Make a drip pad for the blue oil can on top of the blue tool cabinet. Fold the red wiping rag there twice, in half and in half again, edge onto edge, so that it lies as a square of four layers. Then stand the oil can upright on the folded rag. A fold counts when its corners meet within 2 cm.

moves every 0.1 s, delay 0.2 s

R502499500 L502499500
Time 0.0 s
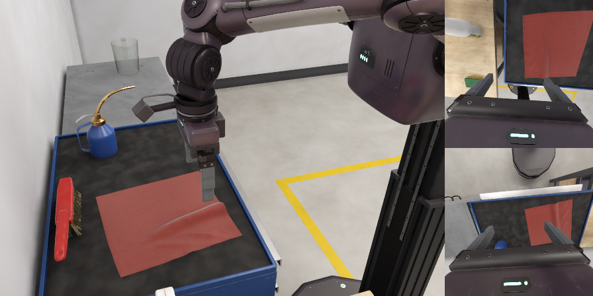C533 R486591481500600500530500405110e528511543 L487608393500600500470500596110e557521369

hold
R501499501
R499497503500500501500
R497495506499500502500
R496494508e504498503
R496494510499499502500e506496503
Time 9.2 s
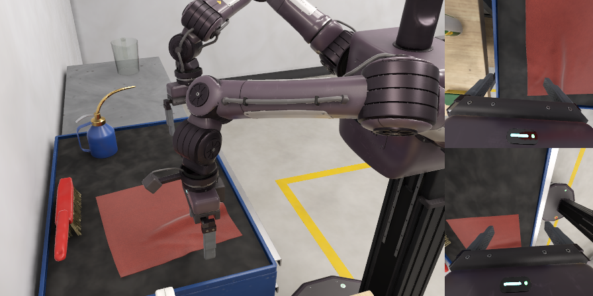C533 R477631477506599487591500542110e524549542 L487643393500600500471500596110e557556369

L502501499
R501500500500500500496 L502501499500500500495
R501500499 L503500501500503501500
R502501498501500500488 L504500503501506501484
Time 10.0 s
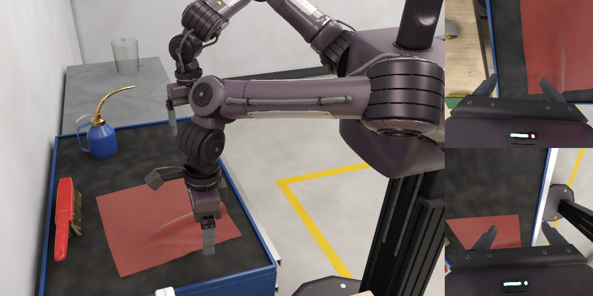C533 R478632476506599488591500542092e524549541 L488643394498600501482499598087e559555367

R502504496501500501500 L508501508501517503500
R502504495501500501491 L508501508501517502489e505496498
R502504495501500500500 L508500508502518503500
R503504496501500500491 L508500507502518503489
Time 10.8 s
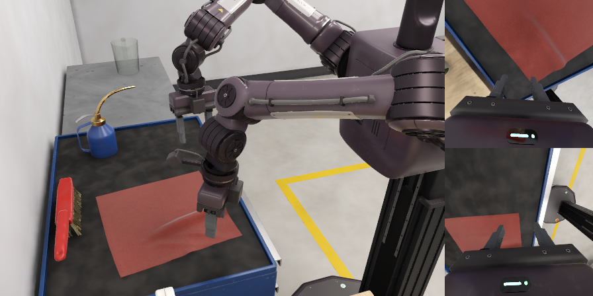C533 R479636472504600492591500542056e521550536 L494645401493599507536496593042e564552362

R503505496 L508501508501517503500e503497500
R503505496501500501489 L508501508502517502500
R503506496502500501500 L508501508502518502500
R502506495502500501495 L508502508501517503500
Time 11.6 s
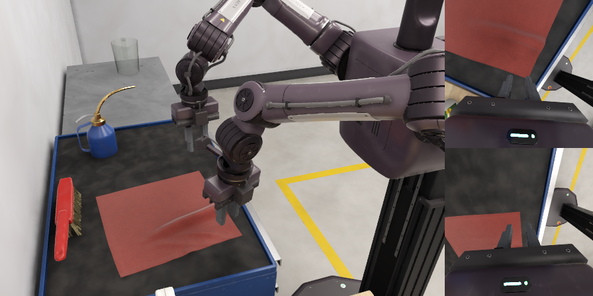C533 R480642468502600496591500542028e519551532 L500646408490598516579498561027e568551360

R502513495502500501500 L509506508501512502500e498507496
R503520495502500501500e489514490 L510510509501505501500e495511496
R502517496e489515494 L507508507
R501507499 L503502503500500500500
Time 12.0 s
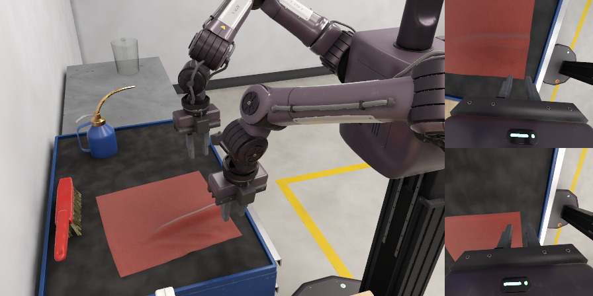C533 R481647466500600499591500542028e516554528 L503649412491598519590500543027e568553358

hold
hold
hold
hold
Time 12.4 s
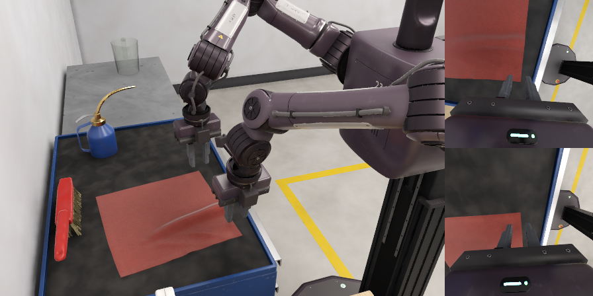C533 R481651466500600500591500542028e515556528 L504650413491598519591500542027e568553358

hold
R500500500
L502499500
hold
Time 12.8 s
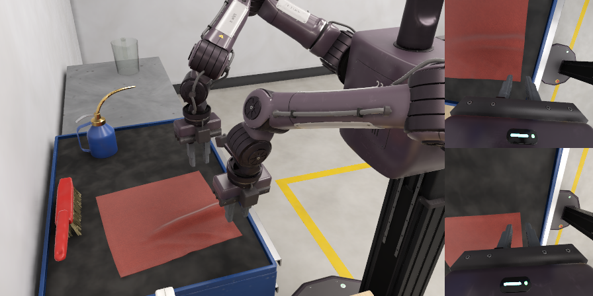C533 R481651465500600500591500542028e515556528 L504650413491598519591500542027e568553358

hold
R501506501 L501507501
R501513502 L500514503
R501518502500501500500 L500519503
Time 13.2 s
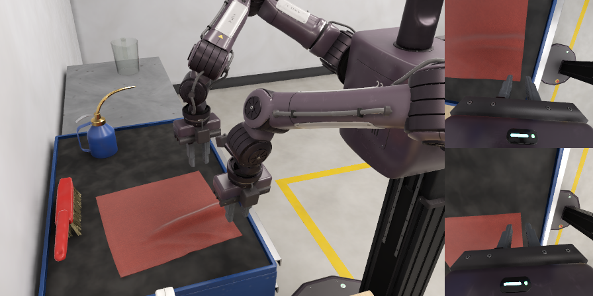C533 R480651465500600500591500542028e514556528 L504650413491598519591500542027e567554358

R501519501 L500519501500501500500
R502517500 L501517500
R502513500 L501513500
R502507500 L502506500
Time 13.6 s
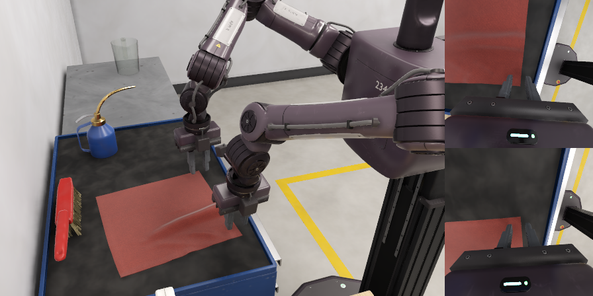C533 R480659466500600500591500542028e512560528 L504659414492598519591500542027e564558358

L502503500
hold
hold
R501505501501500499493 L501504500500500500493
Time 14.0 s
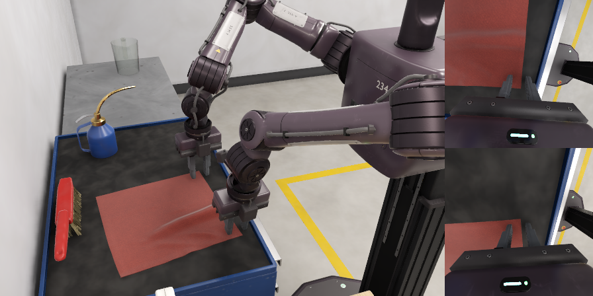C533 R481661466499600500591501541028e512561527 L504660414491598519591500542027e563559358

R501505501501500499487 L500504499500500500487
R500506500
R499506500500500499472 L499504499500500499473
R498506500 L499505499
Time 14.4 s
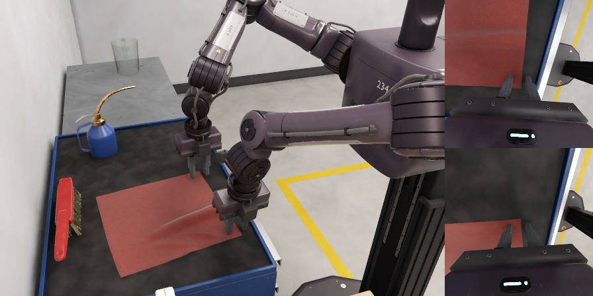C533 R480661466499600500591501541027e512561527 L504660414490598519591501542016e563559358

R500506501 L500504499
R500506501 L499504499
R499506500 L498505498
R498506500 L497505498
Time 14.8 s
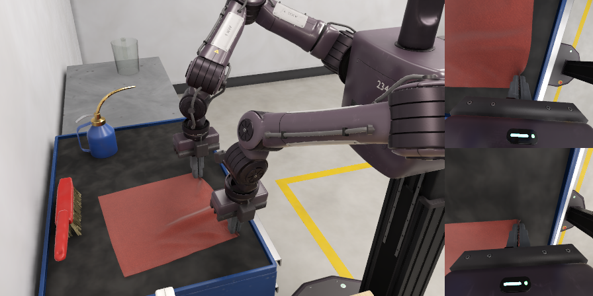C533 R479661465499600500591501541002e511561526 L503660414491598519591501541002e563559358

R497505500 L497504498
R496500499 L497498497
R495492498500500501500 L495491496501500501500
R493480497499500503500 L492480496501500503500e507490500
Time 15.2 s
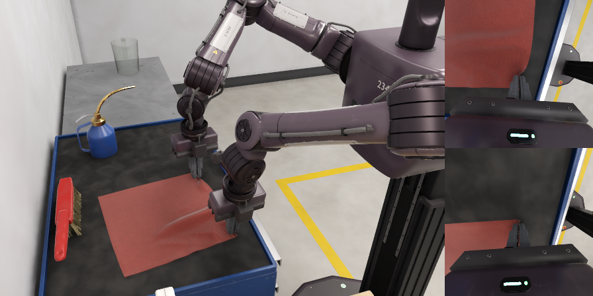C533 R478661465500600500591500541002e511561525 L502660413491598519591500542002e562559359

R491470495498500504500 L492470495500500503500
R487464493497500506500 L489464493501500505500
R482464492497500507500 L483464491501501506500
R477467489497500508500 L478467488501501506500
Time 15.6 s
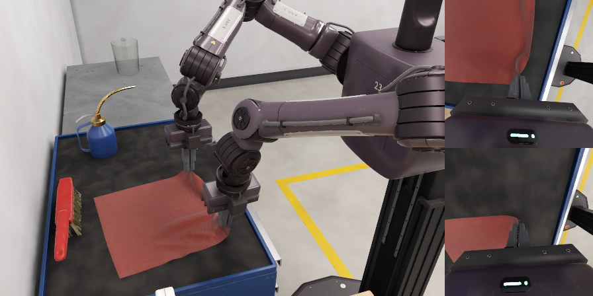C533 R472649462493600497591507541002e514557526 L496649410486597520591505541002e567554358

R472471487496500509500 L474471486501501507500
R469476486496499509500 L470475485502501508500e502496502
R468480486496499509500 L469480486502500508500e498498503
R472487487496500509500 L473487487501500507500
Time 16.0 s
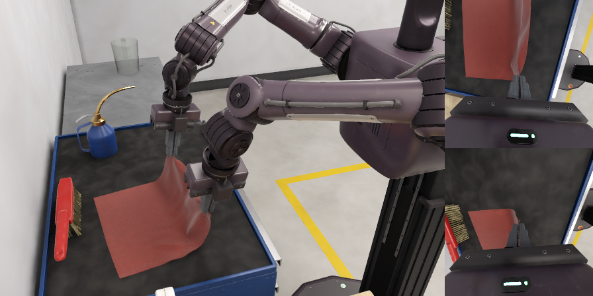C533 R458635456480597491588522541002e515553524 L483635404475594523591514540002e570551358

R478494490497500508500 L479494489501501506500
R488498495498500504500 L489498494500500504500
L497499498
R502499501499500501500 L501499501500500501500
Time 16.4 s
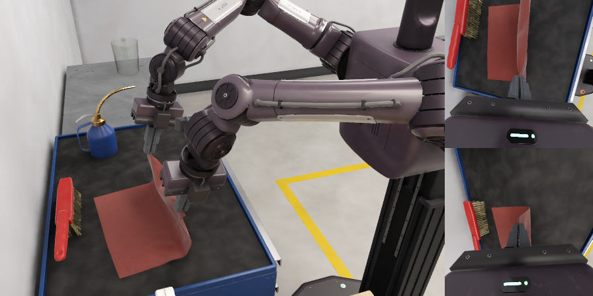C533 R450633452472595487586531540002e514554521 L475632399469592524590520540002e569552358

hold
hold
R501500500
hold
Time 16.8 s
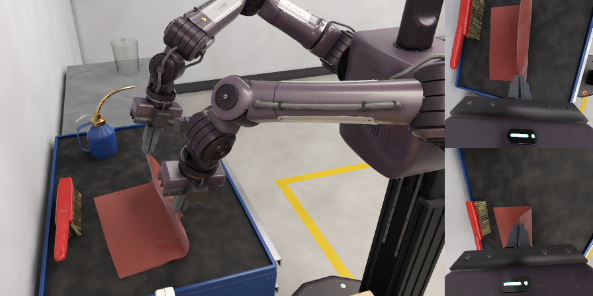C533 R450633452471595487586532540002e514554522 L475632400468592524589520540002e569552358

R501501500
hold
hold
hold
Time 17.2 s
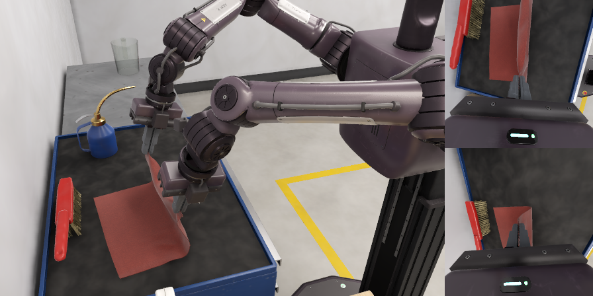C533 R450633452471595487586532540002e514554521 L475632400469592524589520540002e569552358

hold
R492501496499500503500 L492502496500500502500
R483504491497500506500 L482504492501500505500
R477510488496500508500 L476510489502500507500e489521495
R473513487496500510500 L473514488503500508500
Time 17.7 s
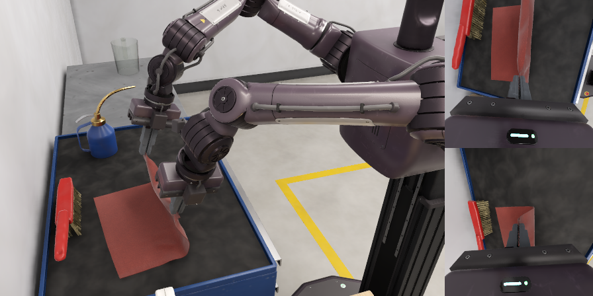C533 R446634450467593485585536539002e513555520 L471633398466591525589523540002e567554358

R474517487496500510500e492515490 L474518487503499508500
R477519488496499509500e492515489 L476519489502499508500
R478519489496499508500e491518487 L478521490501500506500
R478521490497500506500e491521484 L478521491501500505500
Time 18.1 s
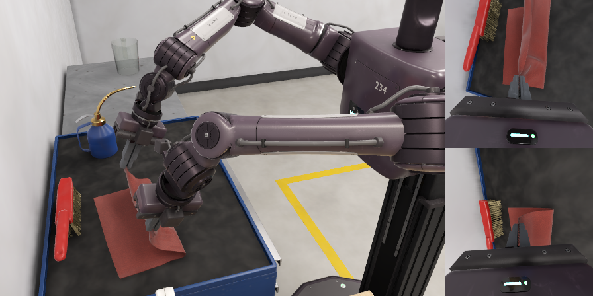C533 R434642444455587479579549537002e510561517 L459641392456585528586531541002e563563355

R479523491498500505500e491524483 L479523491501499504500
R482523491498500504500e491527485 L482524492
R487519493e493525487 L487520493500500502500
R492514496499500501523 L492514496500500502523
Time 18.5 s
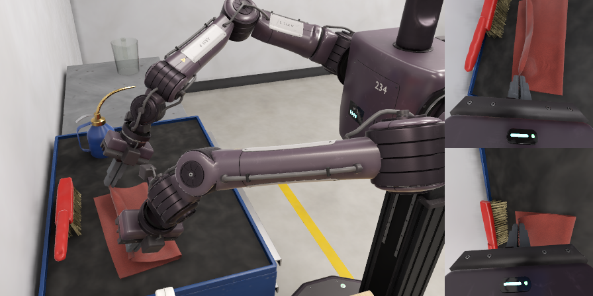C533 R424652440449583476575556535002e507570511 L449652388451583529584534542002e557572358

R497506499 L498507498
hold
hold
hold
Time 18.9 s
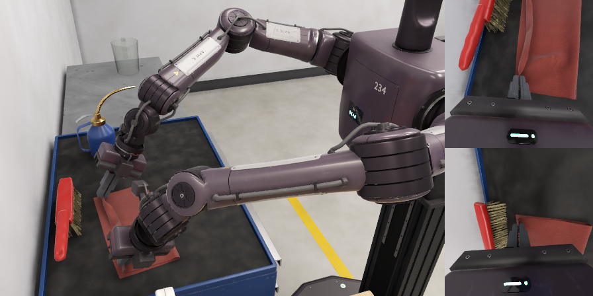C533 R422656438448582476574557535006e506574509 L447656387450582529583536542002e556575358

hold
hold
hold
hold
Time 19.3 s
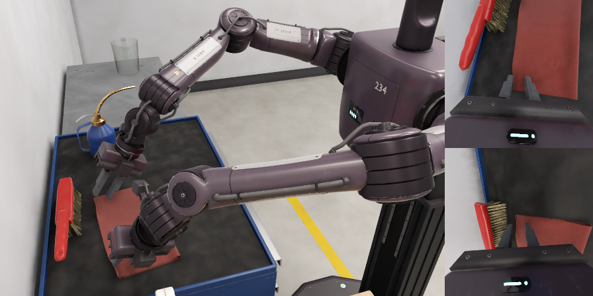C533 R422656438448582476574557535025e506574509 L447656387450582529583536542025e556575358

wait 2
R501498501 L501498501
hold
R502498501 L502499501
L502499501
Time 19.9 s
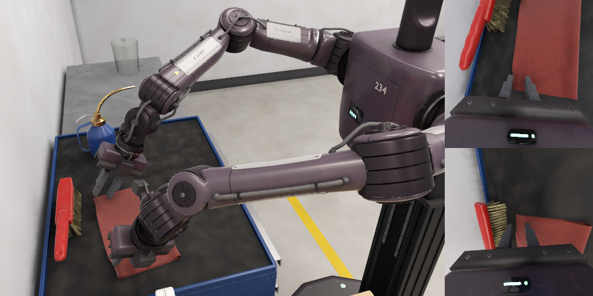C533 R422656438448582476574557535025e506574509 L447656387450582529583536542025e556575358

hold
hold
R494496498 L494496496
R488490495 L487490493500500501500
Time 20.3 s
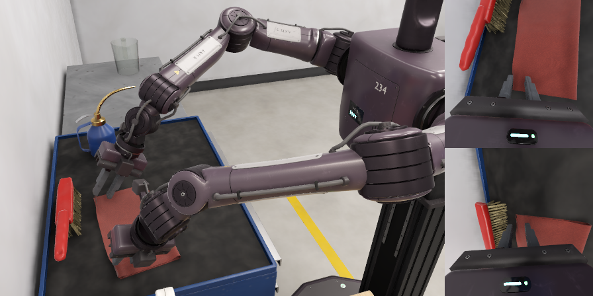C533 R422656438448582476574557535025e506574509 L447656387450582529583536542025e556575358

R493479496 L490479495500500502500
R502471500 L498467498
R506477503500499501500 L504456500498497500500
R505491503501498501500 L506451499497495498500e502474511
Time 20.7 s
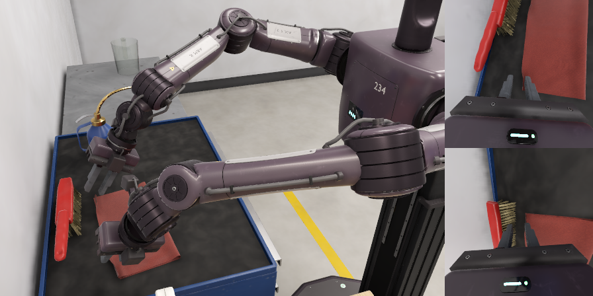C533 R418648437448582476574557535025e506572507 L442647385449581529583537542025e555572360

R502499503502497500500 L507449497497493497500e502472514
R501500501502495500500 L508450494497493496500e503474514
R502500501503493501500 L512451492497493496500e505475513
R503500502505491502500 L516450490497492496500
